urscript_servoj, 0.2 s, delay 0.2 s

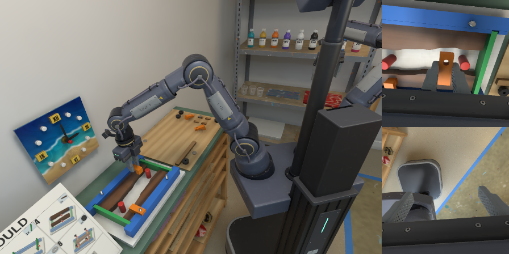R joints -19 -11 -16 100 -23 91 3, 312 -317 1136, 0 0 -100, 0 -100 0, 110. L joints 69 11 -18 86 2 65 -35, 100 646 979, -1 -2 -100, 78 -63 0, 21. Torso joints 496. Base. Camera -591 507 1591, 82 -12 -56, -20 -98 -7
servoj([-0.3321, -0.1881, -0.2775, 1.7484, -0.3993, 1.5949, 0.0546]) # right
rq_move(0) # right
servoj([1.1982, 0.1836, -0.3139, 1.5016, 0.0289, 1.1313, -0.6111]) # left
rq_move(207) # left
set_torso([0.496])
set_base([0.000, 0.000, 0.0000])

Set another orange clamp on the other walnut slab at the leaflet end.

servoj([-0.3321, -0.1882, -0.2773, 1.7498, -0.4002, 1.5939, 0.0553]) # right
servoj([1.3884, 0.4232, -0.3113, 1.0567, 0.1416, 1.3464, -0.7630]) # left
rq_move(255) # left
set_base([0.000, 0.000, -0.0004])
